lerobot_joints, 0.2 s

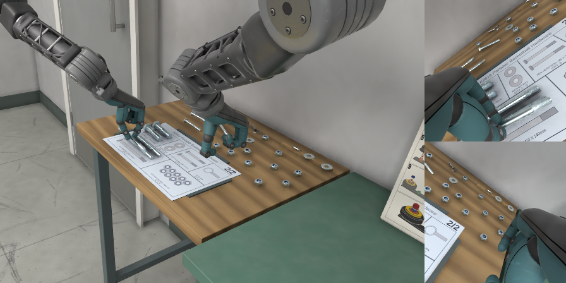R joints 11 74 -88 137 -26 -64 100, 212 -236 128, -1 0 -100, 100 3 -1, 22, tips 16 21 106, 17 73 108, 6 43 74, -10 40 66. L joints -19 37 -67 116 -43 -70 87, 161 90 47, 0 0 -100, -100 -3 0, 0, tips 15 -36 124, 17 -55 125, 7 -45 62, -10 -43 56. Torso joints 531. Base. Camera -296 -847 568, 55 70 -46, 80 -59 5
{"right_j1.pos": 11.3, "right_j2.pos": 74.0, "right_j3.pos": -88.1, "right_j4.pos": 136.6, "right_j5.pos": -26.4, "right_j6.pos": -64.0, "right_j7.pos": 100.2, "right_grip.pos": 23, "right_thumb_x.pos": 16.3, "right_thumb_y.pos": 20.8, "right_thumb_z.pos": 106.3, "right_index_x.pos": 16.6, "right_index_y.pos": 72.9, "right_index_z.pos": 107.6, "right_middle_x.pos": 6.0, "right_middle_y.pos": 43.4, "right_middle_z.pos": 74.5, "right_ring_x.pos": -10.1, "right_ring_y.pos": 40.2, "right_ring_z.pos": 66.3, "left_j1.pos": -18.8, "left_j2.pos": 36.9, "left_j3.pos": -67.3, "left_j4.pos": 116.2, "left_j5.pos": -43.2, "left_j6.pos": -69.6, "left_j7.pos": 86.8, "left_grip.pos": 0, "left_thumb_x.pos": 15.2, "left_thumb_y.pos": -36.5, "left_thumb_z.pos": 124.1, "left_index_x.pos": 16.7, "left_index_y.pos": -55.4, "left_index_z.pos": 125.2, "left_middle_x.pos": 6.7, "left_middle_y.pos": -45.4, "left_middle_z.pos": 62.4, "left_ring_x.pos": -9.9, "left_ring_y.pos": -42.7, "left_ring_z.pos": 55.9, "t1.pos": 530.7, "forward.pos": 0.0, "left.pos": 0.0, "turn_left.pos": 0.0}

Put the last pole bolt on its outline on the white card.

{"right_j1.pos": 11.3, "right_j2.pos": 74.0, "right_j3.pos": -88.1, "right_j4.pos": 136.6, "right_j5.pos": -26.5, "right_j6.pos": -64.0, "right_j7.pos": 100.2, "right_grip.pos": 24, "right_thumb_x.pos": 16.2, "right_thumb_y.pos": 20.6, "right_thumb_z.pos": 106.3, "right_index_x.pos": 16.2, "right_index_y.pos": 73.4, "right_index_z.pos": 107.9, "right_middle_x.pos": 6.0, "right_middle_y.pos": 43.4, "right_middle_z.pos": 74.7, "right_ring_x.pos": -10.1, "right_ring_y.pos": 40.2, "right_ring_z.pos": 66.4, "left_j1.pos": -19.2, "left_j2.pos": 36.5, "left_j3.pos": -67.6, "left_j4.pos": 115.0, "left_j5.pos": -44.0, "left_j6.pos": -69.1, "left_j7.pos": 87.6, "left_grip.pos": 0, "left_thumb_x.pos": 16.8, "left_thumb_y.pos": -47.5, "left_thumb_z.pos": 120.7, "left_index_x.pos": 17.6, "left_index_y.pos": -46.5, "left_index_z.pos": 122.1, "left_middle_x.pos": 6.7, "left_middle_y.pos": -45.4, "left_middle_z.pos": 62.2, "left_ring_x.pos": -9.9, "left_ring_y.pos": -42.8, "left_ring_z.pos": 55.8, "t1.pos": 530.8, "forward.pos": 0.0, "left.pos": -0.1, "turn_left.pos": 0.0}
